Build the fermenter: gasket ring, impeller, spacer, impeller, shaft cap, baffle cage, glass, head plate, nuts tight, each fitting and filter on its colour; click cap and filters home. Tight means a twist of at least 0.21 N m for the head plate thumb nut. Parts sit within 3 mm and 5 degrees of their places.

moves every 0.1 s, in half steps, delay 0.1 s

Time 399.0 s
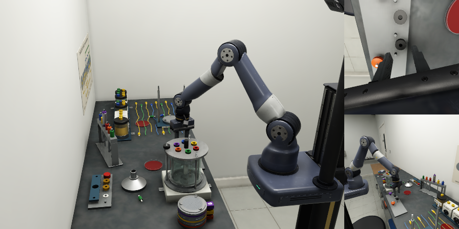C524 R515703613500600499411500455040e562580582

R502506499
R502500499500500500500
hold
hold
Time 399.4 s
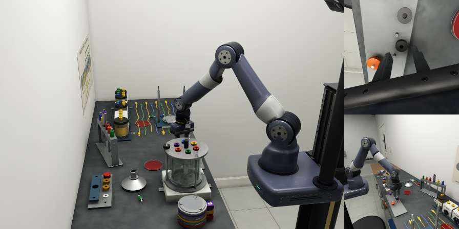C524 R515706614500600500414500448040e561582583

hold
hold
hold
R501498497
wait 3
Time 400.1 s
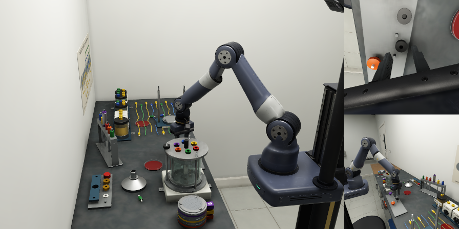C524 R515706614500600500414500448040e560582583

R503510501
R503524501
R502536499
R502542499
R502536499
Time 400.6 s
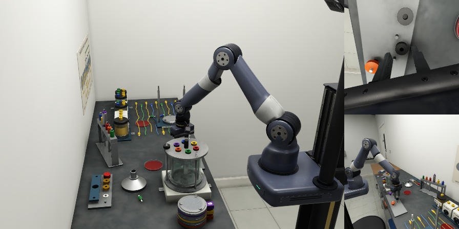C524 R516711614500600500414500448040e558584584

R500528500
R500514500
hold
hold
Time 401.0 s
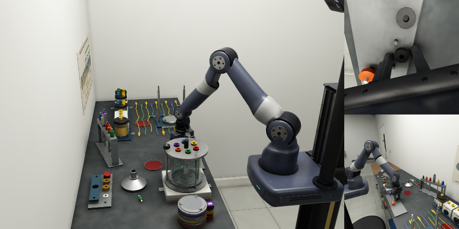C524 R516717614500600500414500448040e555588586

R502498499500500500493
hold
hold
R502498499500500500493
